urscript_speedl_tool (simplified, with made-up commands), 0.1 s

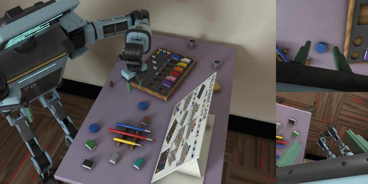R -415 735 596, 0 100 0, -98 0 -19, 110. L -23 957 972, 0 100 1, 77 0 64, 53. Base. Camera 1060, -1 71 70, 100 1 0

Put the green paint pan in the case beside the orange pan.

right: speedl(in_tool([0.000, 0.000, 0.000, 0.00, 0.00, 0.00]), a=5)
right: rq_move(0)
left: speedl(in_tool([-0.047, -0.147, -0.001, -0.02, 0.01, 0.70]), a=5)
left: rq_move(133)
set_base([0.000, 0.000, 0.00])
